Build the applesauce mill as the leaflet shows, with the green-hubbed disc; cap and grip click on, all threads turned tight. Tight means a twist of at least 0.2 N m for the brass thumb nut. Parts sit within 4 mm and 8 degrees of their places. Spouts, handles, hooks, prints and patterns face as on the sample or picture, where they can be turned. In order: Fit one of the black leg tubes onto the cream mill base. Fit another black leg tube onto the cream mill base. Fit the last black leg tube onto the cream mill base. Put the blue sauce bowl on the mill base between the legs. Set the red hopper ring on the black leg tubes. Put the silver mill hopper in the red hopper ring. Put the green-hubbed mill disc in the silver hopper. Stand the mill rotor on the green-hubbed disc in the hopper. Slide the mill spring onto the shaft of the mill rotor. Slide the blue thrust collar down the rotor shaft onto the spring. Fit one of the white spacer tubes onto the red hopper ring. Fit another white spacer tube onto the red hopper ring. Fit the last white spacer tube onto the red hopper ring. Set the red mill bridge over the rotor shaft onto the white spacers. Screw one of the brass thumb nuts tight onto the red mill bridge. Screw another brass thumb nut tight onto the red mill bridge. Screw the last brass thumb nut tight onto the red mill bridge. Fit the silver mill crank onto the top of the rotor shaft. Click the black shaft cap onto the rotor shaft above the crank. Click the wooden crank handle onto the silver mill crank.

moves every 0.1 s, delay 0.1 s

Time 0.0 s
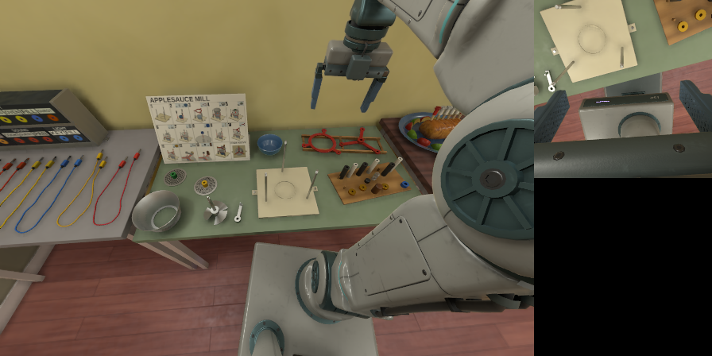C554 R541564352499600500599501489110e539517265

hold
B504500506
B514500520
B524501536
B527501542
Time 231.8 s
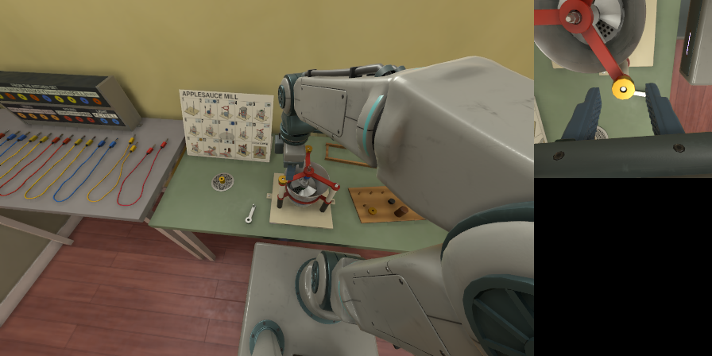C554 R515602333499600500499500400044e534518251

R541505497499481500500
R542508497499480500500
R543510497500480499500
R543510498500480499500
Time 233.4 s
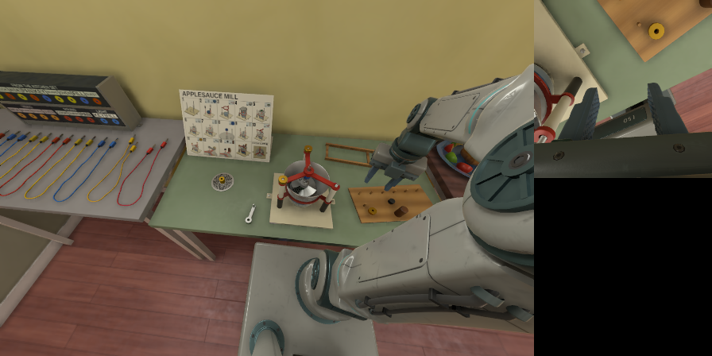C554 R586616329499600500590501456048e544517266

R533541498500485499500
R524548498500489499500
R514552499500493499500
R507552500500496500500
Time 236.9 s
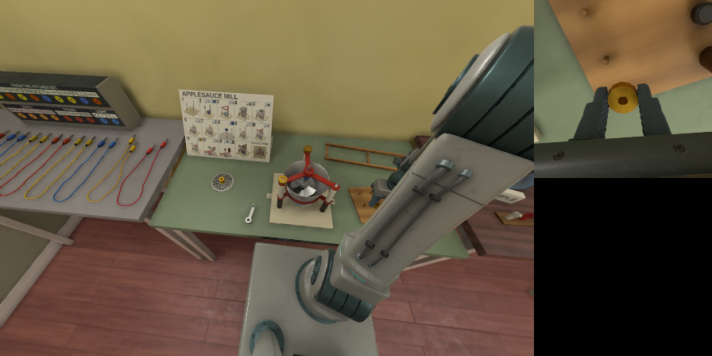C554 R597645328500600501598500480028e555522290

R469454501500487500500
R463458502500485500500
R460461502499484500500
R459462502499484500500
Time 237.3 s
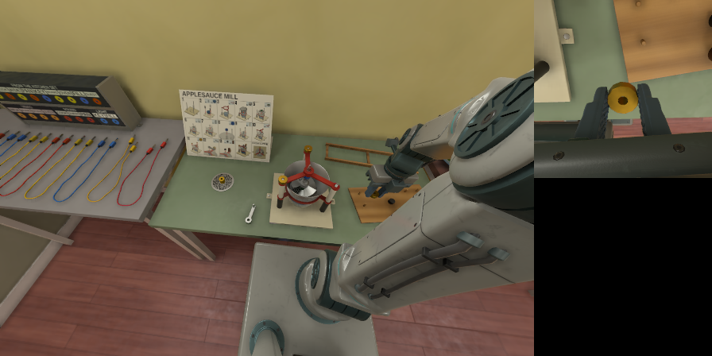C554 R582625329500600501600500502028e543517266

R459462502500484501500
R458462502500484501500
R459462502500483501500
R462465502500484500500
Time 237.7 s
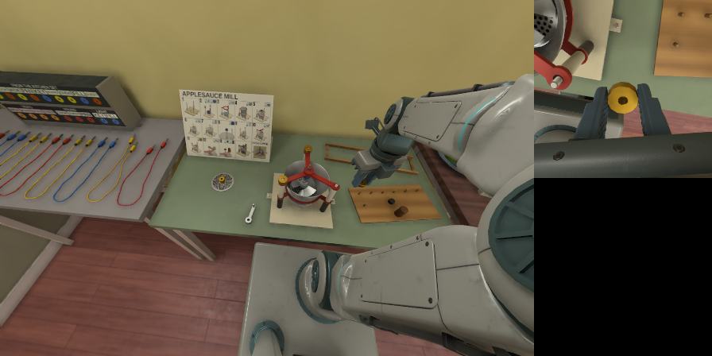C554 R565609329500600500597500525028e539518251

R466469502500486500500
R472479501500489501500
R479490502500492501500
R488501501
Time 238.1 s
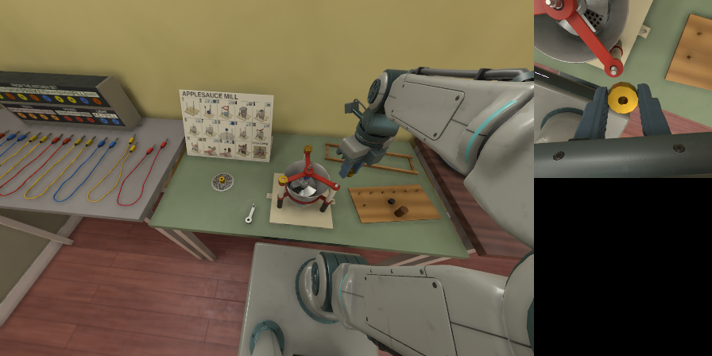C554 R554600330500600501592500540028e539519246

R495507501500498500500
R499507500
hold
hold
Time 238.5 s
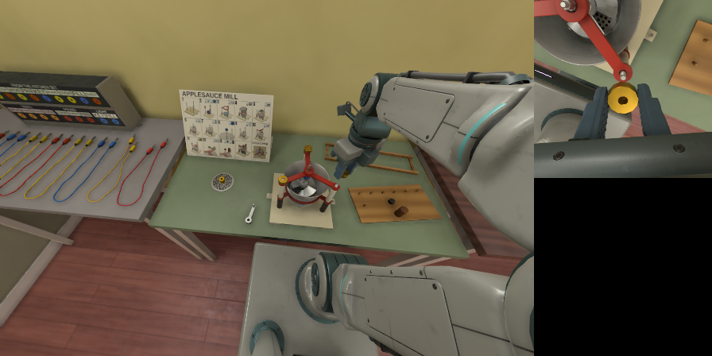C554 R552602330499600501591500542028e539519246

hold
R500504500
R500510500
R501517500499499500500
R501521499
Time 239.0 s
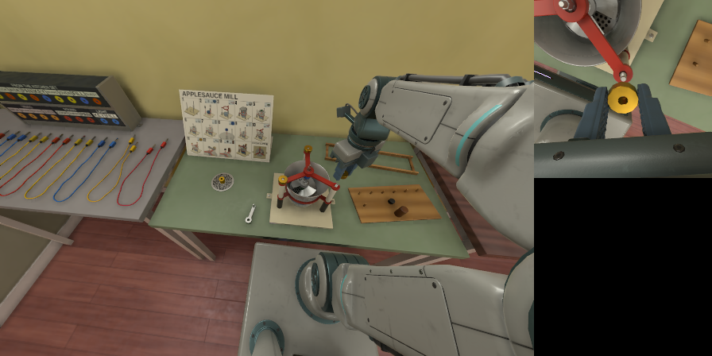C554 R552604330500600501591500542028e539519246

R501519499
R500514499
R500510500
R500509500
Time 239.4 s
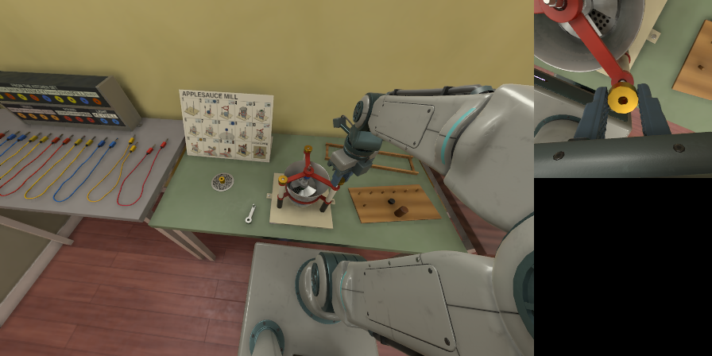C554 R552612330500600500590500543028e539518250

R500508500
R500506500500504501500
R500504500500522500500
R500501500500541500500
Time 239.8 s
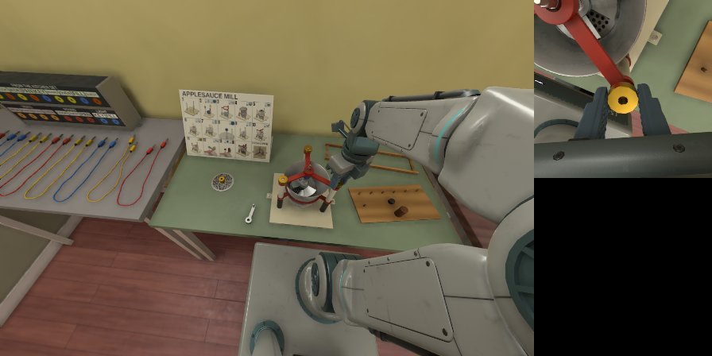C554 R552615330499600500591501541028e539518251

R500500500500552500500
R500500500500555500500
R500500500500556500500
R500500500500556500500
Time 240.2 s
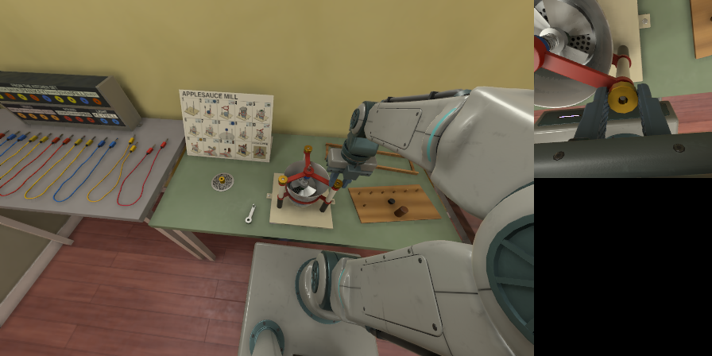C554 R552615330499600500595501468028e537518252

R500500500500555500500
R500500500500555500500
R500500500500555500500
R500500500500555500500
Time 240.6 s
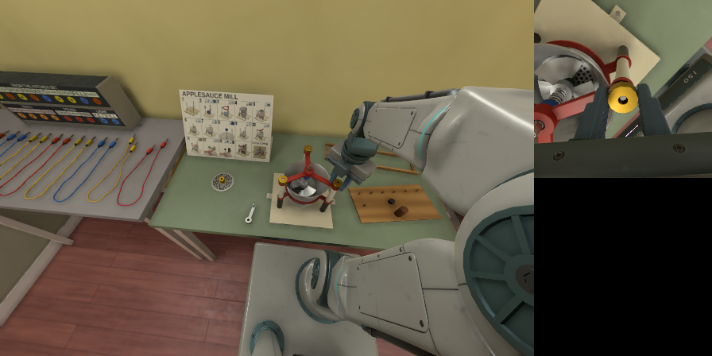C554 R552615330499600500544500410028e534518252

R500500500500556500500
R500500500500556500500
R500500500500555500500
R500500501499555500500
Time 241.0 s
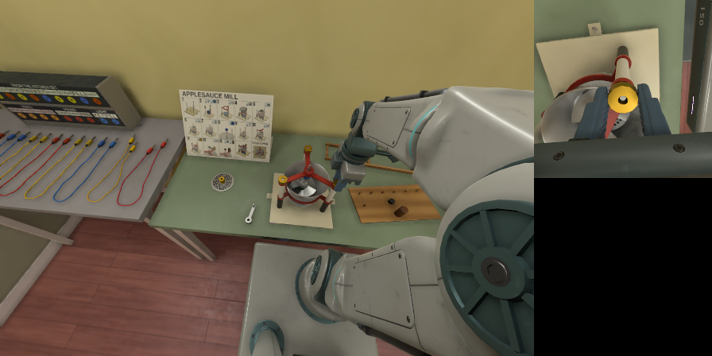C554 R552615330499600500477500403028e532518253

R500500501499555500500
R500500500500556500500
R501500500500556500500
R500500500500552500500
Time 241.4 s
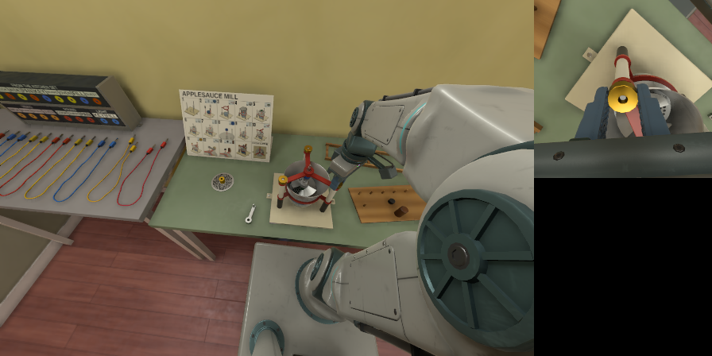C554 R552615330499600500411499455027e529518254

R500500500500533499500
R500500500500513499500
hold
R500500500500500500500
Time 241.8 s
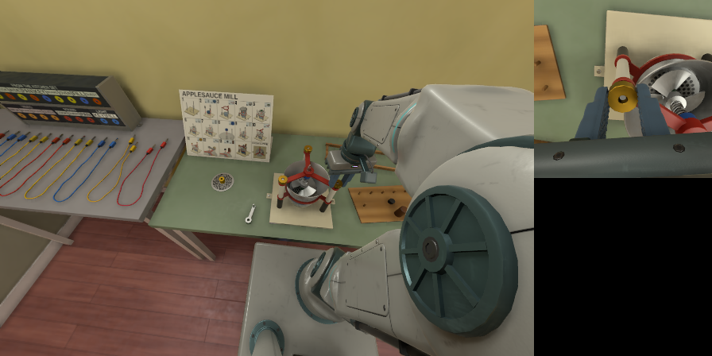C554 R552615330499600500400499493027e528518254

hold
R500500500500500500510
hold
R500500500500497500500
R500500500500478500500
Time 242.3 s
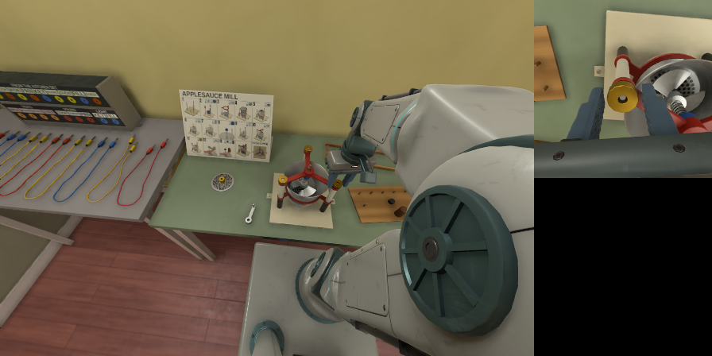C554 R552615330499600500400499493037e528518255

R500500500500457500500
R500500500500445500500
R500500500500443500500
R500500500500442500500
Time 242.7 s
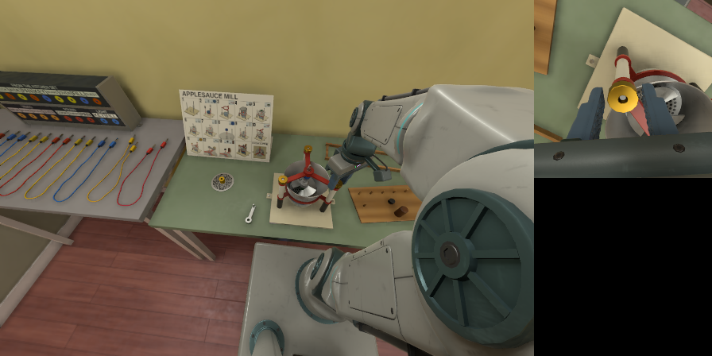C554 R552615330499600500415499447037e530518254

R501500500500442501500
R500500500500443501500
R500500500500443500500
R500500500500443500500
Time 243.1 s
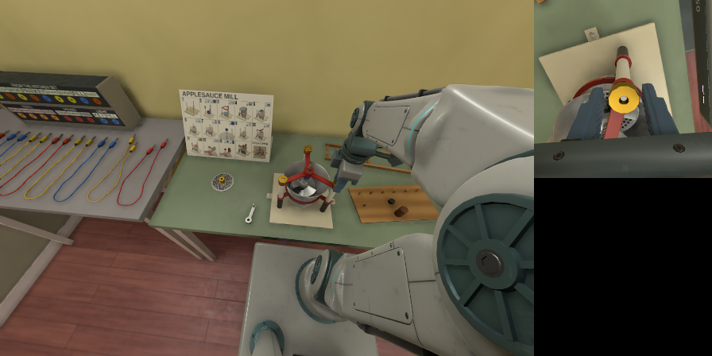C554 R552615330499600500480499402037e533518253

R500500500500443500500
R500500500500443500500
R500500499500442500500
R500500500500442500500
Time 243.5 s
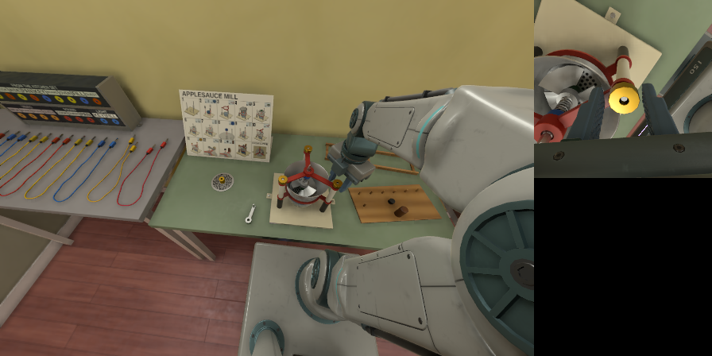C554 R552616330499600500557500418037e535518253

R500500500500442500500
R500500500500443500500
R500500500500443500500
R500500500500443500500
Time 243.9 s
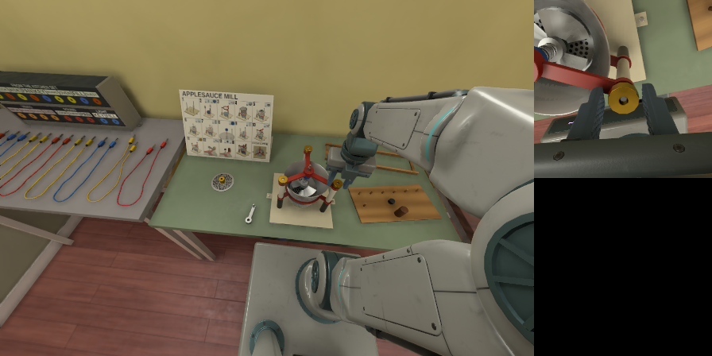C554 R552615330499600500600501495037e539518252

R500500500500443500500
R500500499500442500500
R500500500500442500500
R500499500500443500500
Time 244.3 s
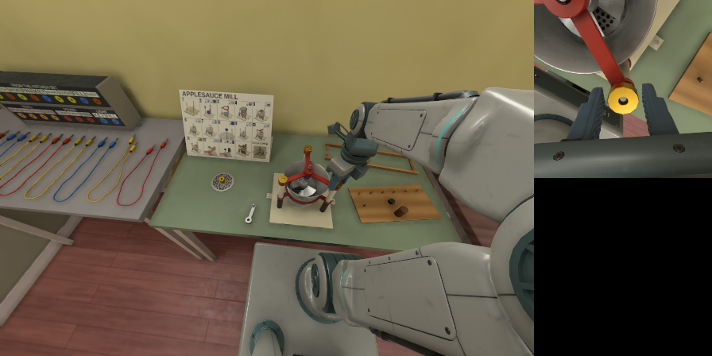C554 R552616330499600500579500562037e540518251

R500499500500443500500
R500500500500443500500
R500500500500442500500
R500500500500442500500
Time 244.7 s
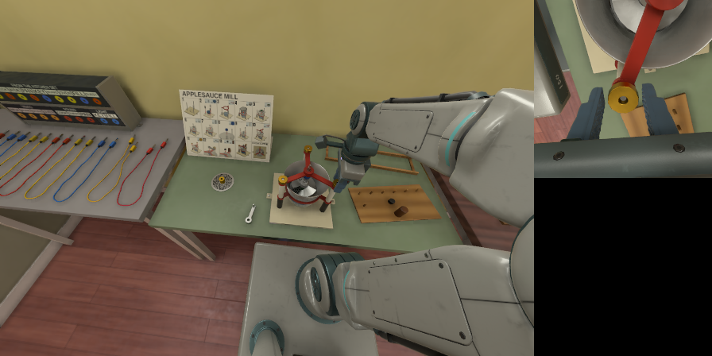C554 R552615330499600500510500600037e543518251

R501500500500443500500
R501500500500443500500
R500500500500446500500
R500500500500465500500
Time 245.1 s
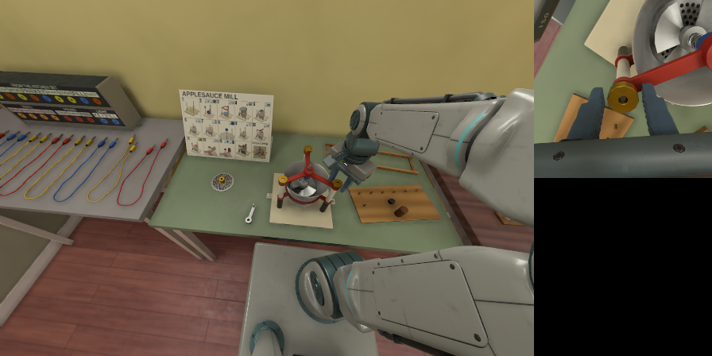C554 R552615330499600500435500576037e546518251

R500500500500486500500
hold
R500499500500500500478
hold
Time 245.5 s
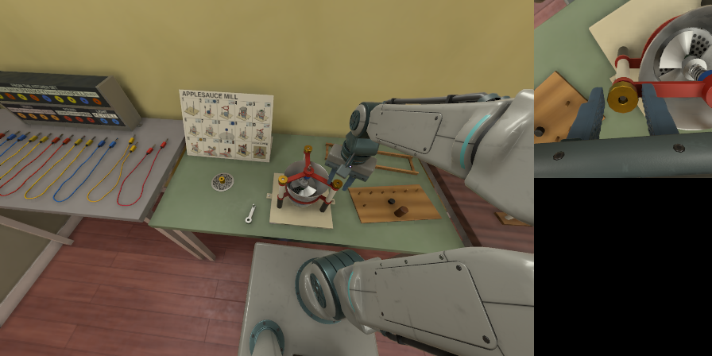C554 R552615330499600500414500552037e547518251

R500500500
hold
R500500500500504500500
R500500500500524500500
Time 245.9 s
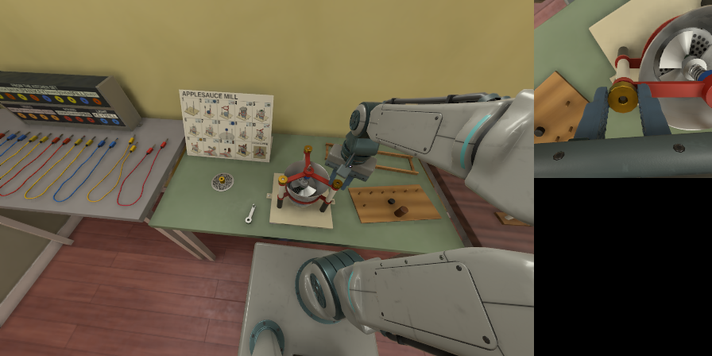C554 R552615330499600500415500553028e547518251

R500500500500545500500
R500500500500556500500
R500500500500558500500
R500500500500559500500
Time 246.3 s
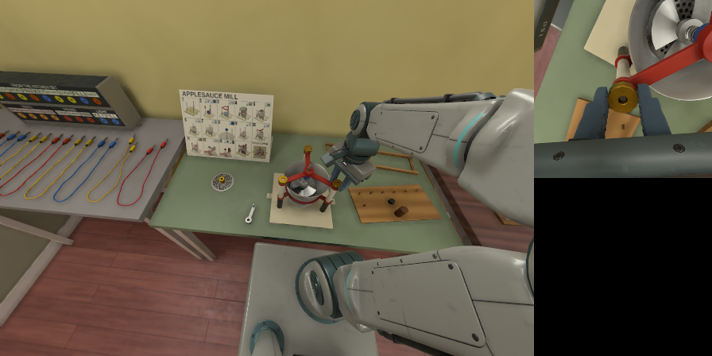C554 R552615330499600500460500592028e545518251

R500500500500559500500
R500500500500559500500
R500500500500559500500
R500500500500560500500
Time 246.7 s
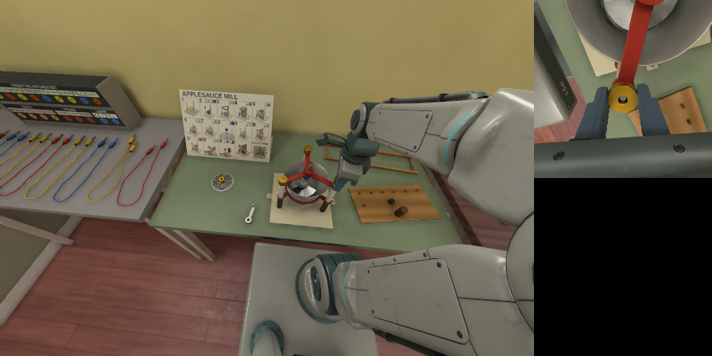C554 R552615330499600500550500586027e542518251

R500500500499560500500
R500500500499559500500
R500500500500559500500
R500500500500559500500
